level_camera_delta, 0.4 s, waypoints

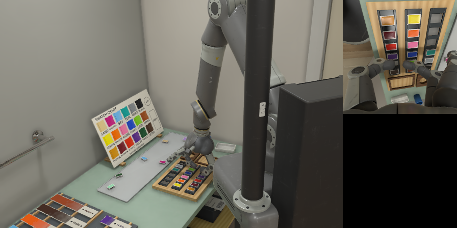R 58 787 1170, -10 99 8, -80 -13 59, 17, tips 0 -23 156, 30 120 161, 0 17 158, -30 121 160. Base. Camera 843, -3 41 91, 100 6 0

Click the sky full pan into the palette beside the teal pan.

R429495552498561500504t500501500i500505496m500504502r500504497 B500500500
